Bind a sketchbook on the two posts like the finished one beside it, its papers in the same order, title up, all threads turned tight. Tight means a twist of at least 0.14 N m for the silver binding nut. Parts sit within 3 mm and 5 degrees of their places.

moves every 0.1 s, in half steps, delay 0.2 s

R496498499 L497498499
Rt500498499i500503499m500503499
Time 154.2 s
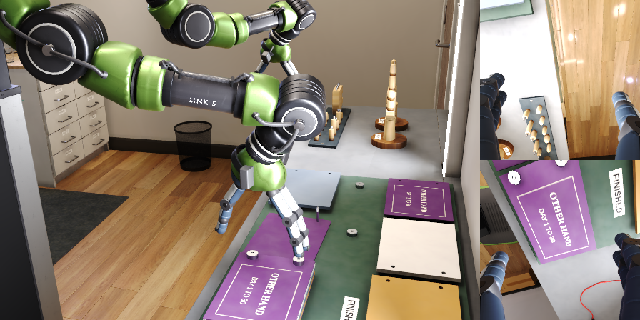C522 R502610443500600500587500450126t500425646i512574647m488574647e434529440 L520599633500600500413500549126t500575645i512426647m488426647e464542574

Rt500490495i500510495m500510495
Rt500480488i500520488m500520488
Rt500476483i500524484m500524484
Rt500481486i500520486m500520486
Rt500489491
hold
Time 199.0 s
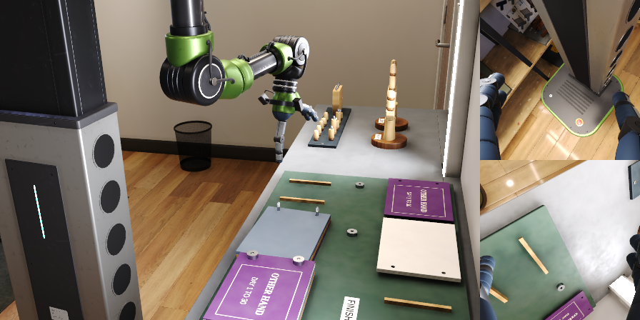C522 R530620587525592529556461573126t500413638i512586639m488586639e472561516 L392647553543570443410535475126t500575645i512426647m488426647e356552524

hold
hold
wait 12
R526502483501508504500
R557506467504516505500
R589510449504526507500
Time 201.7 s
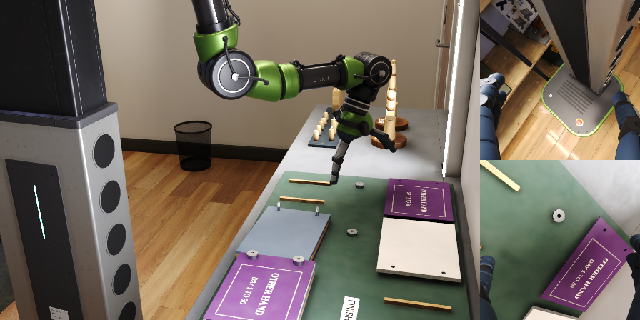C522 R569627553525596516587471540126t500413638i512586639m488586639e488560524 L392647553543570443410535475126t500575645i512426647m488426647e356552524

R547518376491538511500
R538516375491540511500
R531516371493542511500
R522514369495544512500
R515512367495544512500
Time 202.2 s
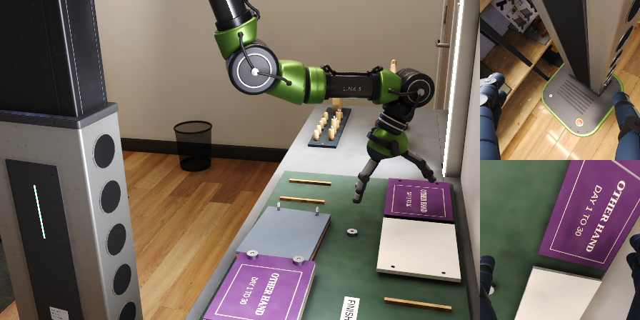C522 R581632526519598504597480514126t500413638i512586639m488586639e501557521 L392647553543570443410535475126t500575645i512426647m488426647e356552524

R506510366498544513500
R498508368500544513500
R493506383502540512500
R489504405504532511500
R490502442502520508500
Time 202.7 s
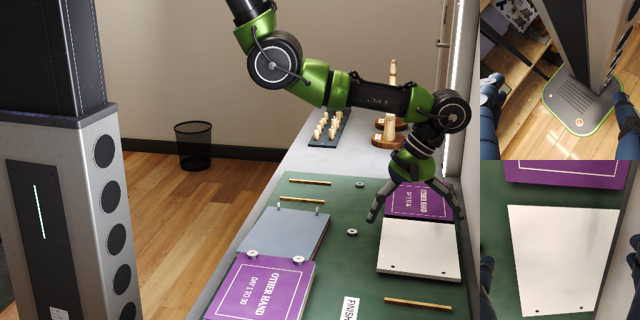C522 R583635497510599498598490482126t500413638i512586639m488586639e513552512 L392647552543570443410535475126t500575645i512426647m488426647e356552524

hold
R496498495
hold
hold
hold
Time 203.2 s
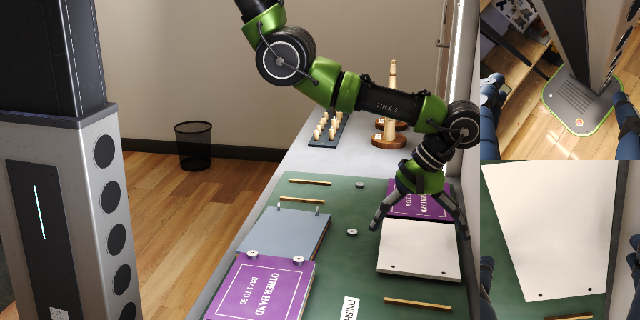C522 R582635487505600499595494470126t500413638i512586639m488586639e517549506 L392647552543570443410535475126t500575645i512426647m488426647e356552524

hold
R497514499
R497526499501498502500
R497532497
R499528498
R499522498
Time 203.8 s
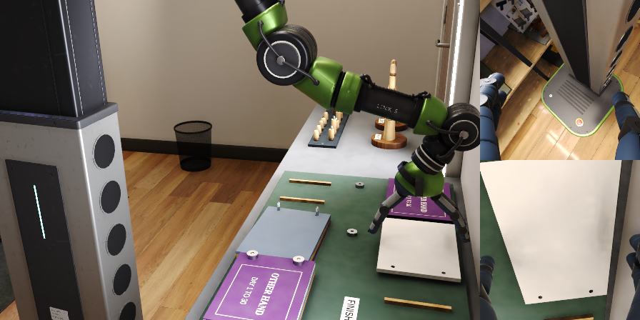C522 R581638487505600499595495470126t500413638i512586639m488586639e519548505 L392647552543570443410535475126t500575645i512426647m488426647e356552524

R500518500
R498516501
R496516501
R492510502501500502500
R490502503501500504500
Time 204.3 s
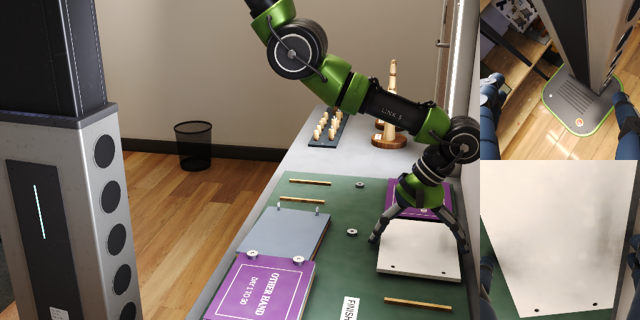C522 R582643487504600499596495471126t500413638i512586639m488586639e523545504 L392647552543570443410535475126t500575645i512426647m488426647e356552524

R487498504502500508500
R485498505502500508500
R485500505502500508500
R483500505502500508500m500499500
R482500503503500510500
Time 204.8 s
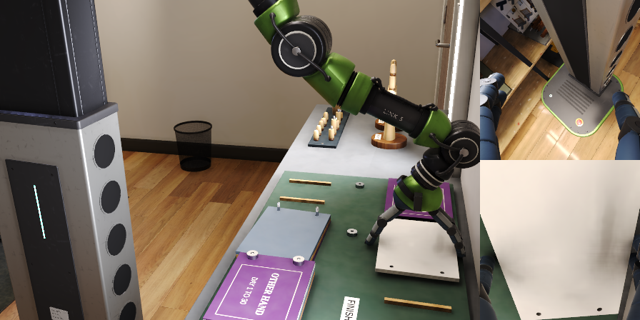C522 R580644487501600500596499471126t500413638i512587639m488587639e525544503 L392647552543570443410535475126t500575645i512426647m488426647e356552524

R482498503503500510500i500497501m500497501
hold
hold
hold
Rm500498502
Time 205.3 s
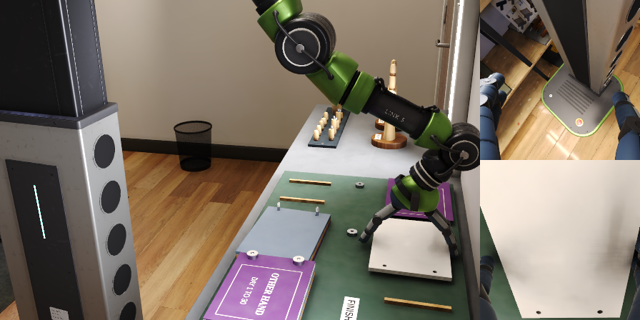C522 R577644488496600502596505471126t500413638i512587638m488587638e526543503 L392647552543570443410535475126t500575645i512426647m488426647e356552524

Ri500498502
hold
hold
R497500503
Ri500499500m500499500
hold
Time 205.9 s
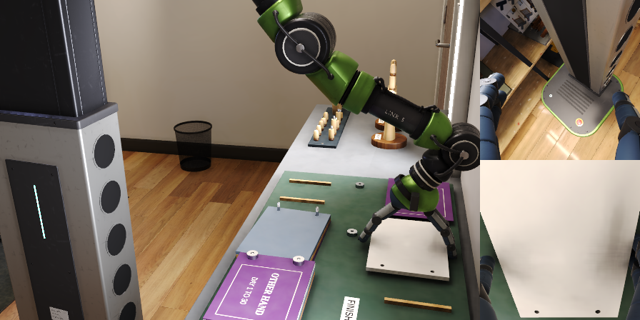C522 R577644488495600502596505471126t500413638i512586640m488586640e526543503 L392647552543570443410535475126t500575645i512426647m488426647e356552524

hold
hold
Rt500514506
hold
Rt500514506
Rt500515505
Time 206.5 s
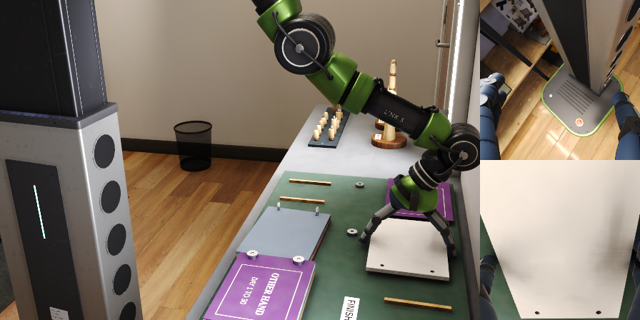C522 R577644488495600502596505471126t500419641i512586639m488586639e526543503 L392647552543570443410535475126t500575645i512426647m488426647e356552524

Rt500519506
Rt500519506
Rt500519505
hold
hold
